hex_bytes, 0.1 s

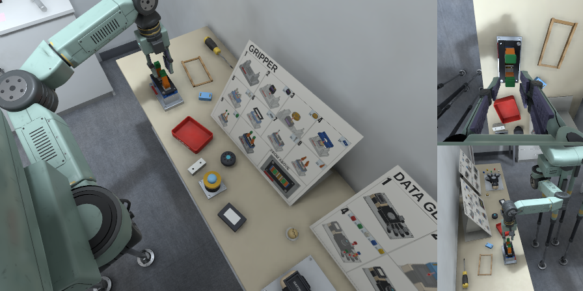R -190 632 652, 3 100 0, 85 -3 52, 39. Base. Camera 784, 0 87 49, 100 0 0

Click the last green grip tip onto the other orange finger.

8007F7774800800800ADD800800800
